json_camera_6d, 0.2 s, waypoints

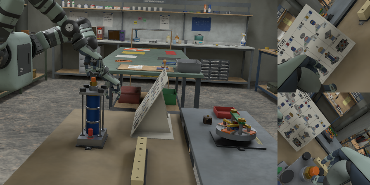R -181 -74 1333, -5 98 21, 100 6 -4, 20, tips 13 18 104, 13 65 105, 6 37 62, -8 34 55. L -124 23 1575, -4 98 21, -100 -6 6, 21, tips 13 -16 104, 13 -63 106, 5 -36 62, -9 -34 55. Base. Camera 502, 4 -98 -21
{"right": {"position": [-0.181, -0.074, 1.333], "rotation": [0.053, -0.209, 0.977, 0.997, 0.063, -0.041], "gripper": 0.020, "thumb": [0.013, 0.018, 0.104], "index": [0.013, 0.065, 0.105], "middle": [0.006, 0.037, 0.062], "ring": [-0.008, 0.034, 0.055]}, "left": {"position": [-0.124, 0.023, 1.575], "rotation": [-0.071, 0.206, -0.976, -0.997, -0.056, 0.061], "gripper": 0.021, "thumb": [0.013, -0.016, 0.104], "index": [0.013, -0.063, 0.106], "middle": [0.005, -0.036, 0.062], "ring": [-0.009, -0.034, 0.055]}, "base": [0.000, 0.000, 0.000]}

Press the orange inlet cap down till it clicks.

{"right": {"position": [-0.182, -0.074, 1.333], "rotation": [0.053, -0.208, 0.977, 0.997, 0.062, -0.041], "gripper": 0.019, "thumb": [0.013, 0.018, 0.104], "index": [0.013, 0.062, 0.105], "middle": [0.006, 0.037, 0.062], "ring": [-0.008, 0.034, 0.054]}, "left": {"position": [-0.124, 0.023, 1.575], "rotation": [-0.071, 0.207, -0.976, -0.997, -0.056, 0.061], "gripper": 0.021, "thumb": [0.012, -0.015, 0.104], "index": [0.013, -0.063, 0.105], "middle": [0.005, -0.037, 0.062], "ring": [-0.009, -0.034, 0.055]}, "base": [0.000, 0.000, 0.000]}
